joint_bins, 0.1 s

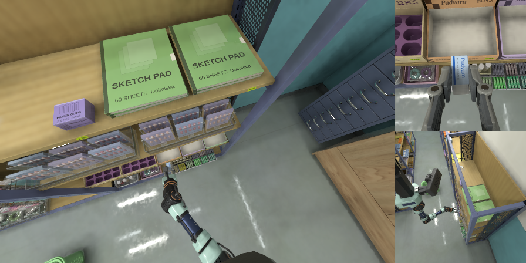R joints -26 -12 89 -31 -38 -136, 391 111 523, 72 0 -69, 0 -100 0, 23. Torso joints 179. Base. Camera 253 -18 1355, 34 -12 -93, -32 -95 0

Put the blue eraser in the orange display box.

131 134 120 131 129 125 0 128 128 128 128
